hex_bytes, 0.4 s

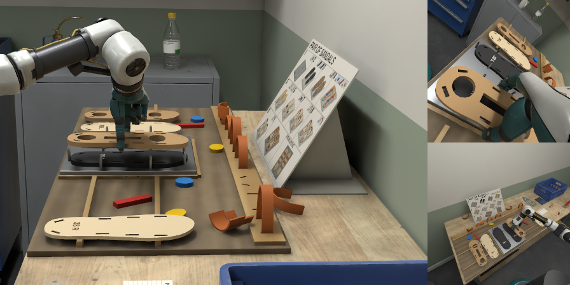R -185 434 1465, -1 100 0, -7 0 100, 79, tips 15 1 125, 23 94 126, 7 96 125, -10 43 56, -22 42 51. Base. Camera 525, 1 29 96, 100 -3 0

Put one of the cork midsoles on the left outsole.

7EAC727D280080080053E800800800800800800800800800800800800800800800800800800
